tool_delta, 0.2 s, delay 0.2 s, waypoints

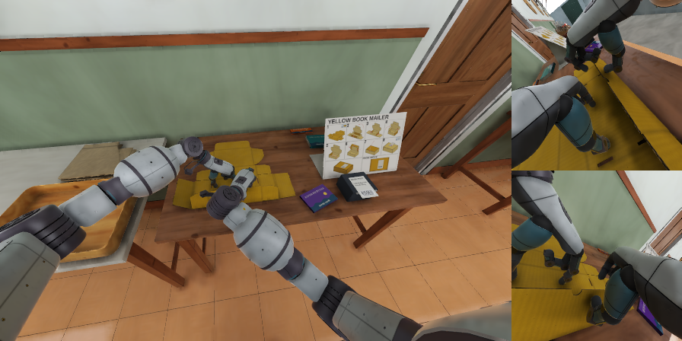R -35 618 475, 18 92 35, 40 -39 83, 26, tips 23 26 133, 25 90 135, 8 54 93. L -148 658 523, 0 100 0, -99 0 -11, 53, tips 22 -8 153, 21 -109 154, 9 -54 93. Base. Head -9 47. Camera 1460, 0 73 68, 100 0 0

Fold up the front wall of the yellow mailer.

R510509526498499503499t501501500i500500500m500500501 L501502511500500501499t496500500i503504501m500500499 B500500500 E497499
